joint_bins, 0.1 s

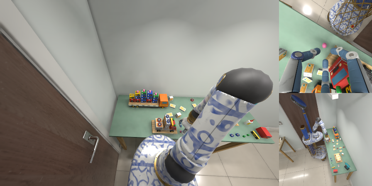R joints 33 24 -2 140 3 15 -129, 305 -168 76, 1 -1 -100, -2 100 -1, 33, tips 0 -25 147, 21 12 146, -21 12 147. Torso joints 578. Base. Camera 18 156 800, 66 4 -75, 6 -100 0

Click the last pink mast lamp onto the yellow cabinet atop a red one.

128 130 128 128 128 127 128 59 128 128 128 128 128 128 128 128 128 128 128 128 128
